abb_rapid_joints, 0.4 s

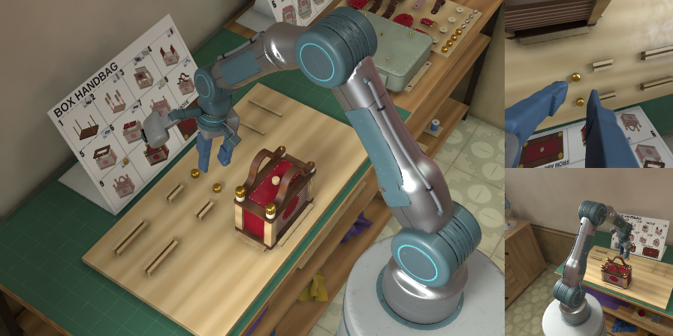R joints -3 35 103 14 40 11, 590 66 116, 5 16 -99, 31 94 16, 36. Torso joints 176. Camera -260 774 1404, 45 -46 -76, -71 -70 0
MoveAbsJ [-2.8,34.5,102.8,13.9,40.2,10.8], vmax, fine, tool0;
g_MoveTo 35.7;
Set_torso [175.7];

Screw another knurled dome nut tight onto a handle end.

MoveAbsJ [-2.3,38.7,104.2,16.1,36.9,-5.2], vmax, fine, tool0;
